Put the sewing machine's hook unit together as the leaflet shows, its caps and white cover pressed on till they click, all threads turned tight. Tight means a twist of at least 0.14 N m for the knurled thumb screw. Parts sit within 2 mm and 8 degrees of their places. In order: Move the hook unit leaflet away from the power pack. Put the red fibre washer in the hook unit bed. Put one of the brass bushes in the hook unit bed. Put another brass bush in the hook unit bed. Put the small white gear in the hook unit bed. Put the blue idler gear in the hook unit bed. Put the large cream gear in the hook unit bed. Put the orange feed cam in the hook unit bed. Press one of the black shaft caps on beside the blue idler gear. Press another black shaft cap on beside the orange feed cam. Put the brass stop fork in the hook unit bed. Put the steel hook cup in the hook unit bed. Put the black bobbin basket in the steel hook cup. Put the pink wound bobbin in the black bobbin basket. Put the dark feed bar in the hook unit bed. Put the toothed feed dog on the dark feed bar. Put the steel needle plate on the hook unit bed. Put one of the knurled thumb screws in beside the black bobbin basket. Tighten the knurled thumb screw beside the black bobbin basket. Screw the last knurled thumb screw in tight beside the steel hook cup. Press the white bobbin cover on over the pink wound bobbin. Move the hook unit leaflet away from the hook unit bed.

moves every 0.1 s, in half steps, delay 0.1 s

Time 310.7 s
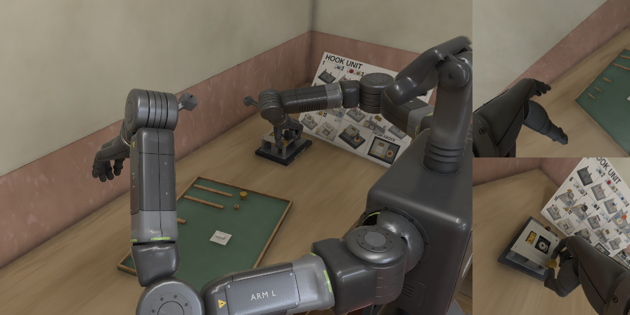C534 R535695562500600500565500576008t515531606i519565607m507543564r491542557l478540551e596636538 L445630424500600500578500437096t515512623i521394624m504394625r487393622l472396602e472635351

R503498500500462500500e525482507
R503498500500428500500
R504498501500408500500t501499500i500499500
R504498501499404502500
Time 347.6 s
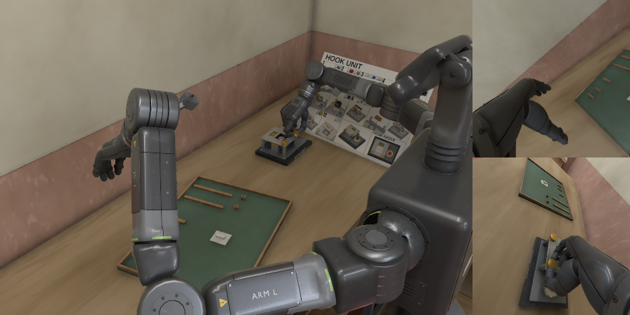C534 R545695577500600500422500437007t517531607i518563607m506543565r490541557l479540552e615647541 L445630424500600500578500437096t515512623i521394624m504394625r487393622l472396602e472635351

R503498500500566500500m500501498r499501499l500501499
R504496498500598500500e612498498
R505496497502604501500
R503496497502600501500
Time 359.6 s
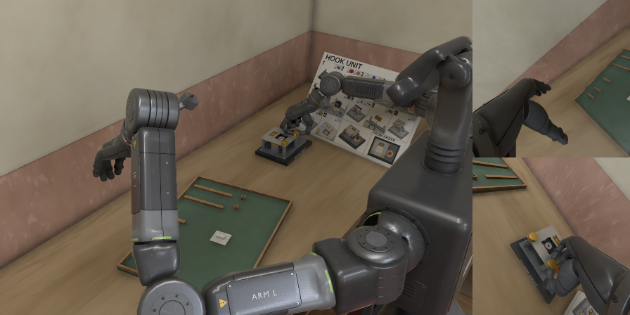C534 R546695577500600499400500503011t517529607i518564607m507545562r490542556l478541551e635645540 L445630424500600500578500437096t515512623i521394624m504394625r487393622l472396602e472635352

R498498499502396501500
R500498497500394500500t501503500i500500501m500499512r500498510l501498509
R498496496500428500500t501505500
R501496496500470500500t501503500
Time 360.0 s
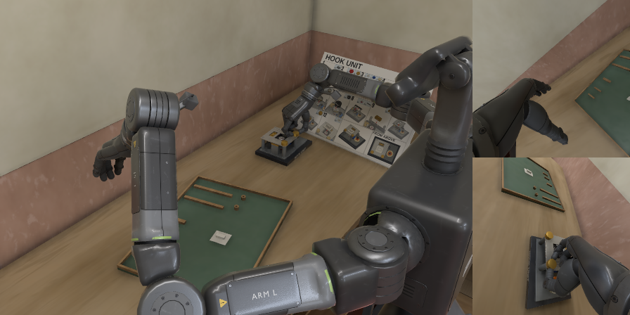C534 R545695577500600500420500440009t517530607i518564608m507543569r490540562l479540556e615647541 L445630424500600500578500437096t515512623i521394624m504394625r487393622l472396602e472635352

Rt500503498i500497498m499500502r500500501l500500501
R503498497501512498500t501506497i501494497m500500497r500500497l500500497
R503498500501548498500t501508496i501492496
R503496500501588498500t501507497i501494498m500500497r500500497
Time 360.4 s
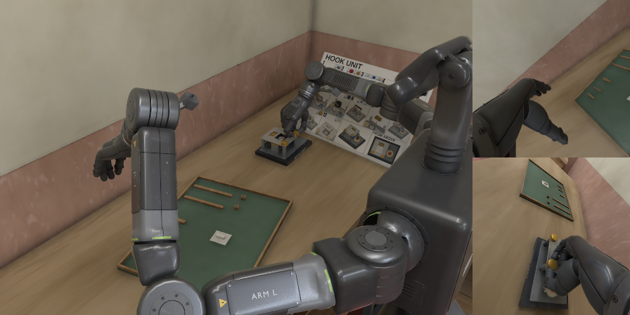C534 R545695577500600500420500439008t517530607i518563607m506544572r490540564l479539558e619647541 L445630424500600500578500437096t515512623i521394624m504394625r487393622l472396602e472635351

R504496498502606501500t501504498i501497499m500500497r500500497l501501498e615490495
R504496498500602503500t501505498i501496499m500500497l501501498
R503496497500596503500t501506497i501495498m500500497r500501497l501501498
R501498498502590501500t501507497i501494497m500500497r500501497l500500498
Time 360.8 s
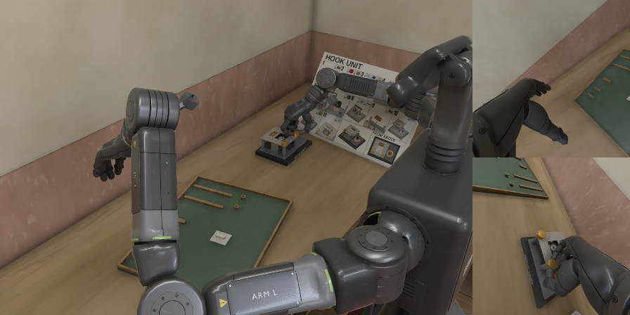C534 R546695577500600500400500501007t517531606i518563608m507544568r490540560l479540555e637645540 L445630424500600500578500437096t515512623i521394624m504394625r487393622l472396602e472635351

R501496498500588500500m500500497l500500498
R503498497500588500500m500500497r500501497l500500498
R503496497500592500500l500501498
R501496496502598501500m500501498
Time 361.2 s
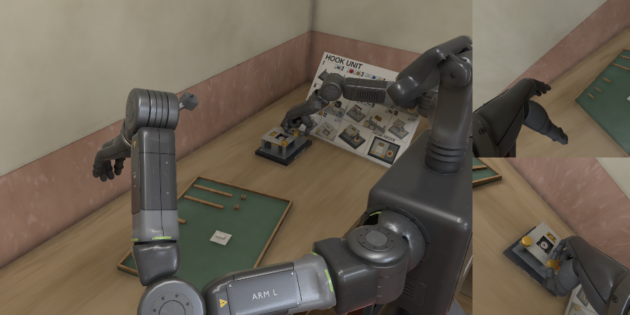C534 R546695577500600499418501557007t517531606i518563607m507544564r490541557l478540552e641644539 L445630424500600500578500437096t515512623i521394624m504394625r487393622l472396602e472635351

R501496496501608498500
R501496496501616498500m500501499r500502499l500501499
R501496496501622498500
R501496496501624498500e393514505
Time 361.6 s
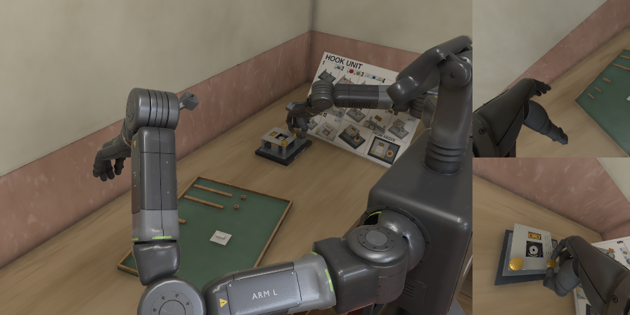C534 R546695577499600499476501597008t517531606i518564607m506545563r490543556l478542551e629647541 L445630424500600500578500437096t515512623i521394624m504394625r487393622l472396602e472635352

R500496497501626498500
R500496497500620497500t501505498i500495498
R501496496500582497500t501502499i500498499
R501496496t500499500i500501500
